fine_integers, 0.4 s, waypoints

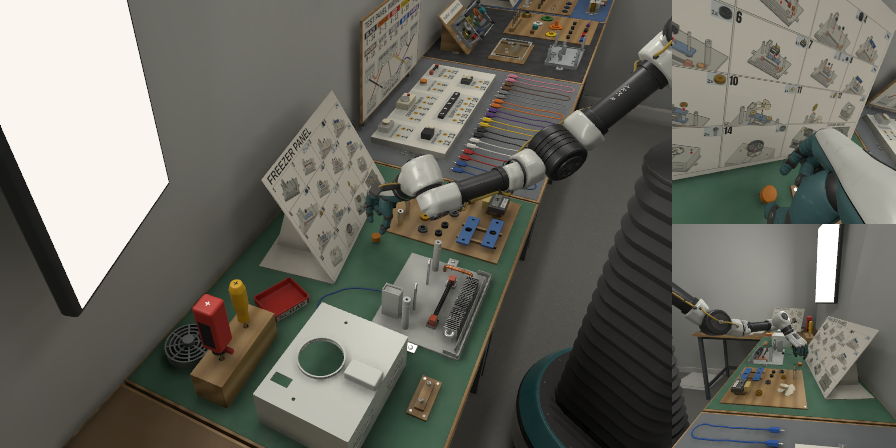R 552 -496 57, 14 -1 -99, -7 -100 0, 21, tips 15 21 124, 15 72 125, 6 43 74, -10 40 66, -21 39 60. Base. Camera 1183 322 927, -41 -65 -64, -83 55 -3
55194,-49575,5738,31289,-1135,2246,2097,1539,2148,12417,1510,7161,12532,639,4330,7450,-991,4046,6610,-2134,3907,5960,0,0,0

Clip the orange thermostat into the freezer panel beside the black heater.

55207,-49841,1794,31281,-1114,2222,2075,1553,2136,12419,1504,7180,12477,627,4333,7473,-996,4063,6564,-2138,3944,5925,3,-6,-3
